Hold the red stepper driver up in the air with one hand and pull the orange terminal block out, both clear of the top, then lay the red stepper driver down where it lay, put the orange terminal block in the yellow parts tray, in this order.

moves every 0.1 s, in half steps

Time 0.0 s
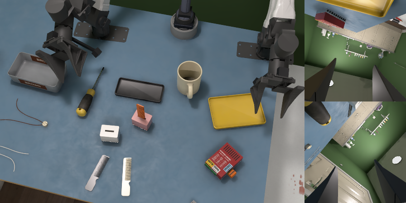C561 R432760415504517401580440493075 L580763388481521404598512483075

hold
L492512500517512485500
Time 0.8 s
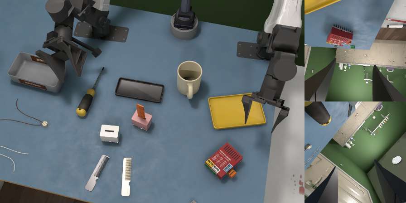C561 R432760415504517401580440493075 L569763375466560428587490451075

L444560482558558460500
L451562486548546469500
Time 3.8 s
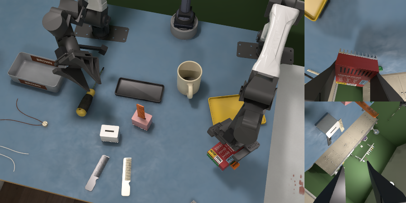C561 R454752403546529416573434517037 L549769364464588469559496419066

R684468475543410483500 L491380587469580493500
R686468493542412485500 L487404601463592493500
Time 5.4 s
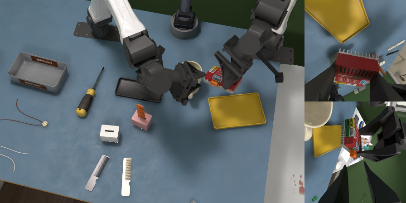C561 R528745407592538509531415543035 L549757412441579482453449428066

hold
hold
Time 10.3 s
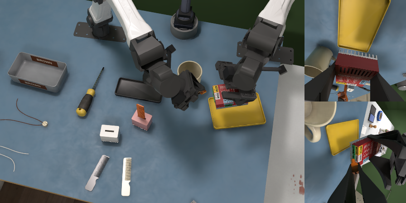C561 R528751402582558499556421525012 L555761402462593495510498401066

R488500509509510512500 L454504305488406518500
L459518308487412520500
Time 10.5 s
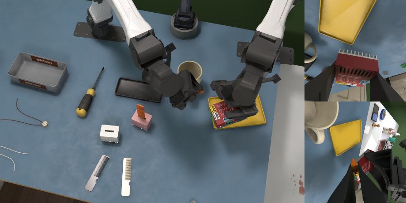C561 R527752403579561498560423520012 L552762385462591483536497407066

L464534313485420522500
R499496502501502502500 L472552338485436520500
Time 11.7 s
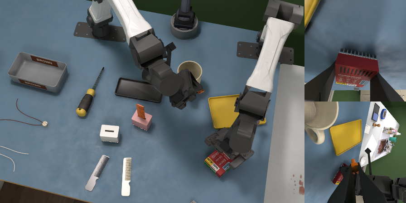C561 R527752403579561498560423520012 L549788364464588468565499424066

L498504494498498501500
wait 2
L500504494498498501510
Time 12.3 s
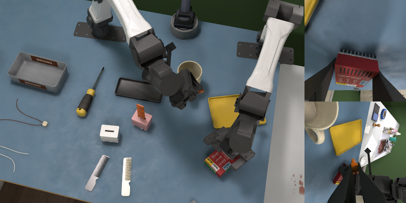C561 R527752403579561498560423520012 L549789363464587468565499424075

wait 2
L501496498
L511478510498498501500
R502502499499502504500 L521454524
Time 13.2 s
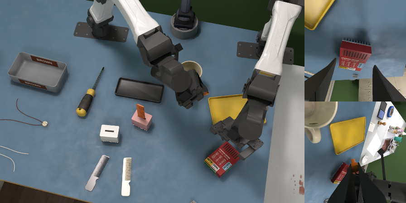C561 R532756402572569492568431526012 L554774366464586464566497425075

R616572460432514557500 L570454490516486492500
R619560471434512550500 L573492479513482493500
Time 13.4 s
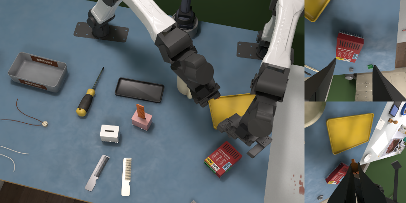C561 R539760402565574485574442533012 L557769364465587464568497427075

R608558487444510539500 L569518480513482493500
R590558497457508532500 L560524483509484494500
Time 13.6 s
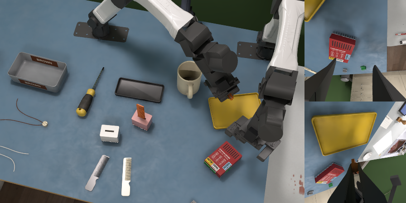C561 R552765402555578471581459542012 L564769362469589465573499431075

R560564501473506524500 L540516486
R535566499489502515500
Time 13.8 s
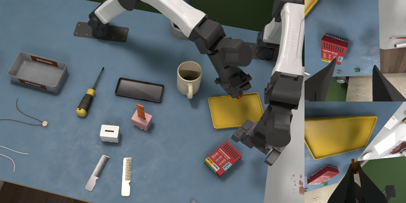C561 R557769403551579466583466545012 L567770360471589466575499434075

R515558494499502511500
R506548492502502506500
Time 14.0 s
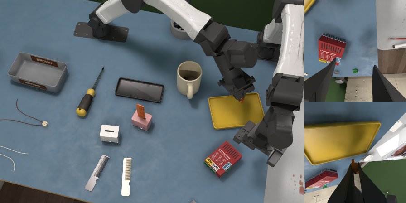C561 R560775404547581465584471545012 L568770360472589465576499435075

R504530493501502504500
hold
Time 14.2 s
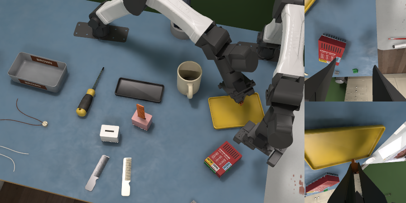C561 R560778404545582465585472545012 L568770360472589465576499435075

hold
R502500493
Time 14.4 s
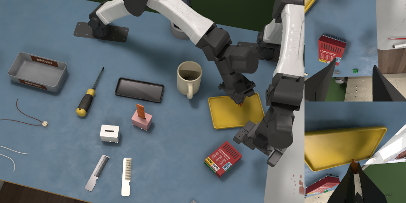C561 R560779404545582466585473545012 L568770360472589465576499435075

R501502496
R500518500502500501500
R499536502505500505500
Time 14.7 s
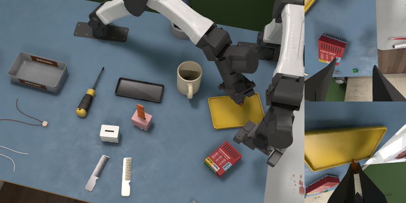C561 R560779404545583466585473545012 L568770360472589465576499435075

R497548503506500507500
R498550501506500509500
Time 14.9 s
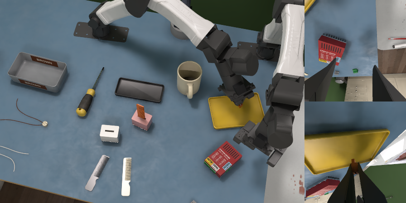C561 R559783404543584467585473545012 L568770360472589465576499435075

R499538498
R499528498503500503500
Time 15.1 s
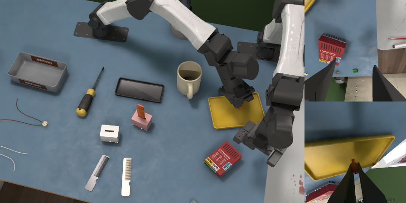C561 R560786404542585468586474544012 L568770360472589465576499435075

R498518499
R498510499502500501500
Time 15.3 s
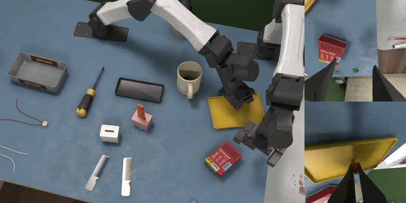C561 R559787404541585468586475544012 L568770360472589465576499435075

hold
hold
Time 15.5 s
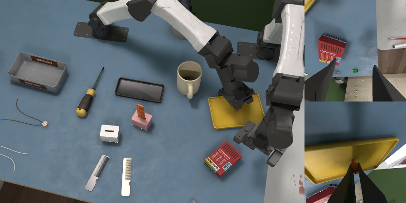C561 R559787404541586469586475544012 L568770360472589465576499435075

R500504500502500501522
hold
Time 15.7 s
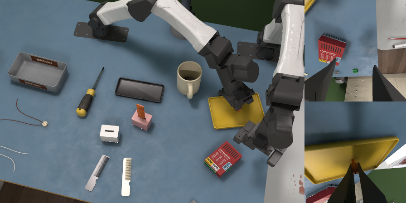C561 R560787404541585468586475544018 L568770360472589465576499435075

hold
R497506503502500501500
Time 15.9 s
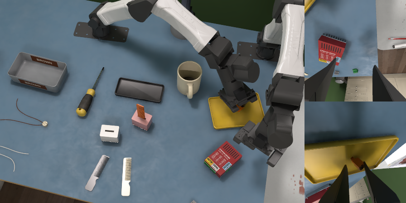C561 R560787403541585468586474544034 L568770360472589465576499435075

R495502505
R490476509499500498500
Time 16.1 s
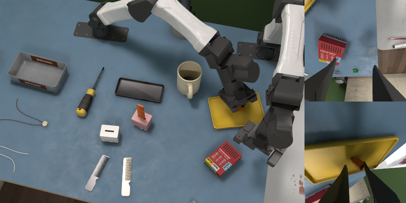C561 R560787403541585468586475544034 L568770360472589465576499435075

R485446512497500497500
R480410518496500493500
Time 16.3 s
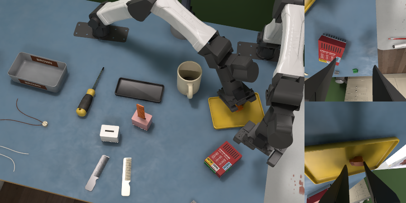C561 R559787404541586469586475544034 L568770360472589465576499435075

R477392523
R472398526
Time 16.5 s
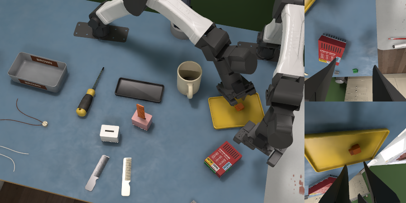C561 R558777405544583466585473545034 L568770360472589465576499435075

R468416529
R472446526
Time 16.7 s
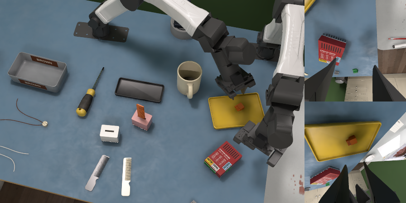C561 R557771406545582465585472545034 L568770360472589465576499435075

hold
hold
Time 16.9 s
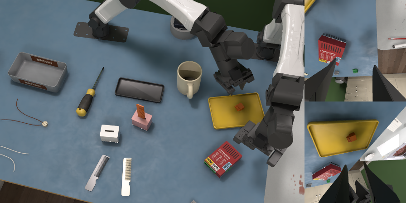C561 R555767407545582466585472545034 L568770360472589465576499435075

hold
hold
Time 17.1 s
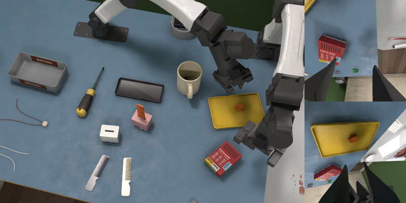C561 R554767408544583467585473545034 L568770360472589465576499435075

hold
hold
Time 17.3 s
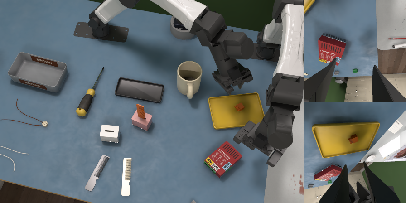C561 R554767408544584467585473545034 L568770360472589465576499435075

hold
hold
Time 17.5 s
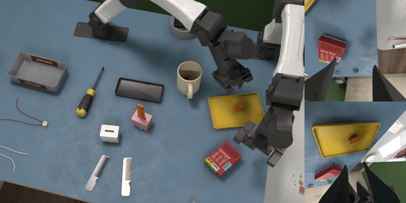C561 R554767408544584467585473545034 L568770360472589465576499435075

hold
hold
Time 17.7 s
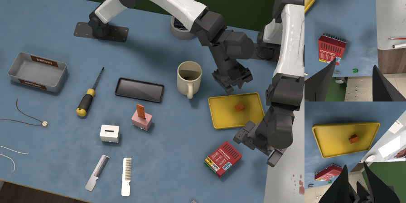C561 R554767408544584467585473545034 L568770360472589465576499435075

hold
hold
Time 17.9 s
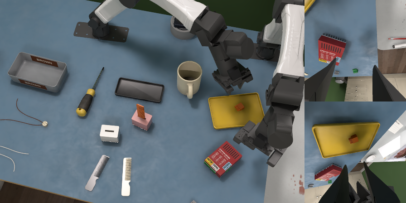C561 R554767408544584467585473545034 L568770360472589465576499435075

done
